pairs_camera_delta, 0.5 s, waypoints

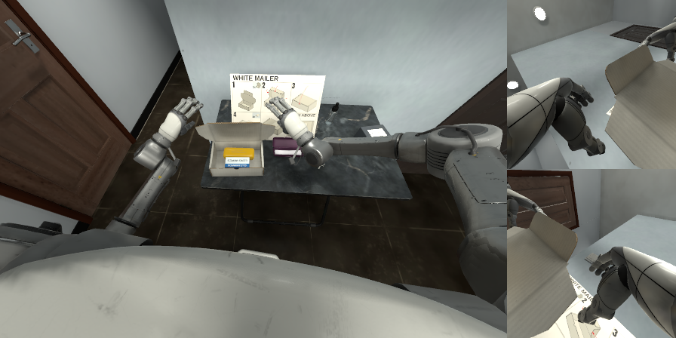R 85 -218 702, -42 -56 71, -44 -56 -70, 82, tips 11 2 134, 25 100 136, 6 100 135, -11 101 131. L -230 -214 697, 41 -57 72, -43 57 70, 83, tips 11 -1 134, 25 -100 136, 7 -100 135, -11 -101 132. Base. Camera 701, 0 -53 -85

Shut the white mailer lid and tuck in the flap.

R: position x=-19 y=+16 z=-6 grip=-1 thumb thumb_x=+0 thumb_y=+0 thumb_z=+0 index index_x=+0 index_y=+0 index_z=+0 middle middle_x=+0 middle_y=+0 middle_z=+0 ring ring_x=+0 ring_y=+0 ring_z=+0 | L: position x=+17 y=+17 z=-5 thumb thumb_x=+0 thumb_y=+0 thumb_z=+0 index index_x=+0 index_y=+0 index_z=+0 middle middle_x=+0 middle_y=+1 middle_z=+0 ring ring_x=+0 ring_y=+1 ring_z=+0 | base forward=+0 left=+0 turn_left=+0.0
